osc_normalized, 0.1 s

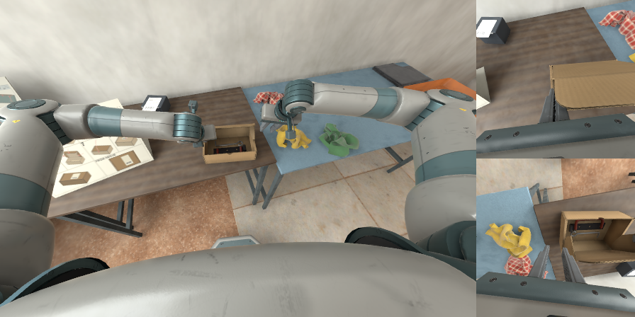R 583 -175 181, 43 10 -90, 10 98 16, 33. L 584 98 139, 54 -1 -84, 5 -100 4, 2. Base. Head -6 57. Camera 125 -8 675, 54 -5 -84, -10 -100 0

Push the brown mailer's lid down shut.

[0.105, 0.002, -0.011, 0.118, 0.117, -0.038, 0.21, 0.000, 0.000, 0.000, 0.000, 0.000, 0.000, 1.00, 0.000, 0.000, 0.000, 0.000, 0.000]
